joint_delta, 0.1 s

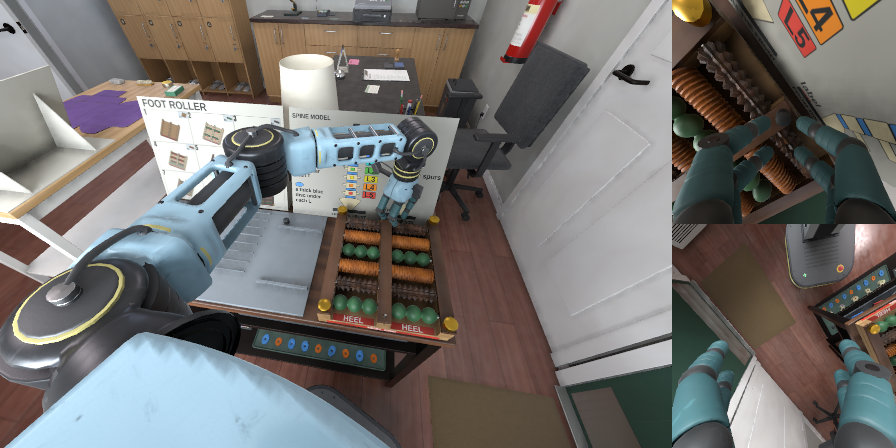R joints 122 84 -91 132 114 -110 -29, 316 -302 263, 0 0 -100, 16 99 0, 112, tips 19 -66 131, 19 66 131, -19 66 131, -19 -66 131. L joints 86 27 -90 69 -93 87 29, 574 153 80, 0 1 -100, 97 -22 0, 25, tips 19 20 131, 19 -21 131, -19 -20 131, -19 20 131. Torso joints 611. Base. Head 33 49. Camera 119 42 548, 55 36 -75, 55 -84 0

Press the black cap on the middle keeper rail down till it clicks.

R499500499500499501500500 L494499498497498493498501t500500500i500500500m500499500r500501500 B500500500
